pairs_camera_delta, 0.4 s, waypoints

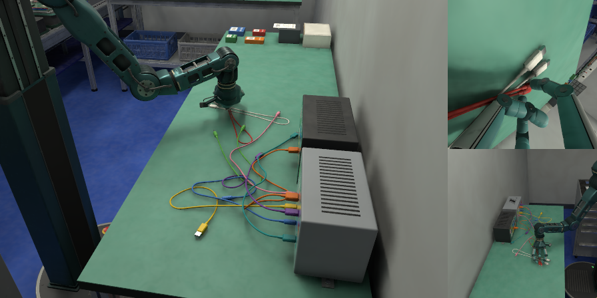R 20 -169 1382, 7 18 98, 6 -98 18, 34, tips 0 30 107, 21 12 152, -19 11 153. Base. Camera 1488, -1 -83 -56

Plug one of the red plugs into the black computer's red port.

position x=+1 y=-1 z=-1 rotation rx=+0.0 ry=+0.1 rz=+0.0 grip=-18 thumb thumb_x=+0 thumb_y=+0 thumb_z=+0 index index_x=-10 index_y=-6 index_z=-1 middle middle_x=+0 middle_y=+0 middle_z=+0 | base forward=+0 left=+0 turn_left=+0.0
